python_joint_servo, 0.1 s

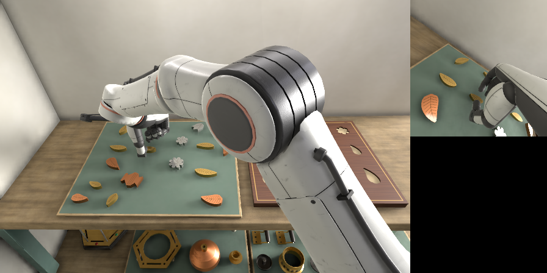R joints -56 39 81 -55 50 63, 536 562 28, 0 0 -100, 99 13 0, 15, tips 25 41 155, 24 93 156, 9 62 105, -14 57 94, -31 55 84. Torso joints 377. Base. Camera -35 213 605, 74 19 -65, 22 -97 -4
arm.servo_j([-0.985, 0.675, 1.410, -0.961, 0.871, 1.102])
arm.gripper.move(0.015)
arm.move_thumb(0.025, 0.041, 0.155)
arm.move_index(0.024, 0.093, 0.156)
arm.move_middle(0.009, 0.062, 0.105)
arm.move_ring(-0.014, 0.057, 0.094)
arm.move_little(-0.031, 0.055, 0.084)
torso.move(0.377)
base.move(0.000, 0.000, 0.000)

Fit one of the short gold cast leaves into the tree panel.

arm.servo_j([-0.985, 0.676, 1.417, -0.963, 0.857, 1.112])
arm.gripper.move(0.014)
arm.move_thumb(0.024, 0.042, 0.155)
arm.move_index(0.024, 0.091, 0.156)
arm.move_middle(0.008, 0.062, 0.104)
arm.move_little(-0.030, 0.056, 0.084)
